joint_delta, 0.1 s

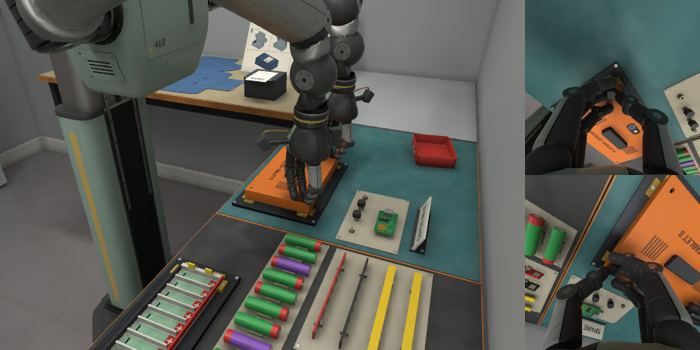R joints 112 24 -121 111 -62 12 47, 475 -103 53, -1 2 -100, -62 79 3, 11, tips 0 -14 144, 23 4 144, 0 15 146, -23 3 144. L joints 110 22 -118 109 -66 12 -44, 476 95 54, -2 2 -100, 78 -63 -3, 11, tips 0 13 144, 23 -3 145, 0 -15 146, -23 -4 145. Torso joints 662. Base. Camera 669 -722 467, -36 79 -50, 91 41 -1

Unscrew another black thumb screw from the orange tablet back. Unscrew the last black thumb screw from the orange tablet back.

R524480467498529521217489t500507497i500500500m500494498r500500500 L471518537497468487782489t500492497i500500500m500507498r500500500 B500500500
